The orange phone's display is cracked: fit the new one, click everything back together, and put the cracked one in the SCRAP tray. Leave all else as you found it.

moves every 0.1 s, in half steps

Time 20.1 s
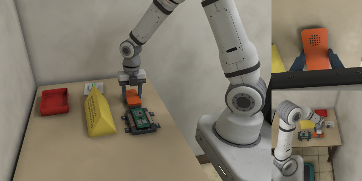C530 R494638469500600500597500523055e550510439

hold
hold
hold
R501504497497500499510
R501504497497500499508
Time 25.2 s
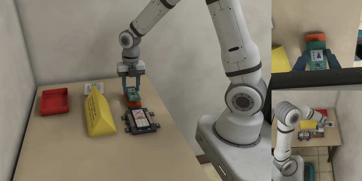C530 R493629476500600499597500522046e553509440

R482518579
R487526554
R493526526
R498520508
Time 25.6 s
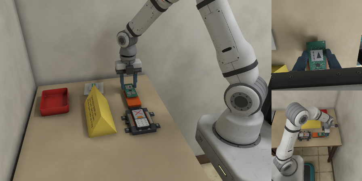C530 R490634488500600500597500522046e548514448

R500510500
hold
R499502498500502500500
hold
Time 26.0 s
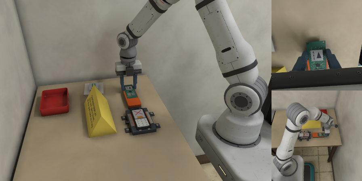C530 R490635488500600500598500522046e547515448

hold
R500502500500500500508
hold
hold
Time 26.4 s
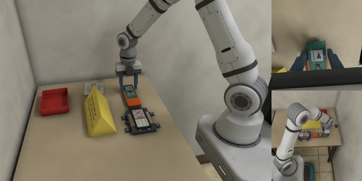C530 R490635488500600500598500522054e547515448

hold
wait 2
R502480489
R508464471500500500497
R515464438
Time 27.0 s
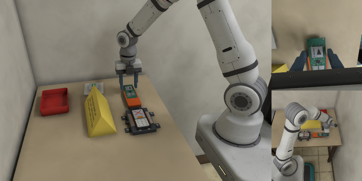C530 R491632485500600500598500522054e549513446

R522480409
R525490391
R527496387
R527500387
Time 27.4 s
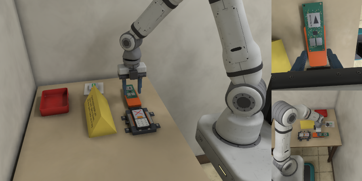C530 R495629465500600500598500522051e556507434

R527500387
R525502391500498500500
R522504402
R515510431
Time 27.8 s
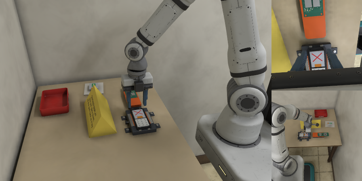C530 R501629442500600501597500522051e563504425

R508512461497500499500
R504510483
hold
R500500500
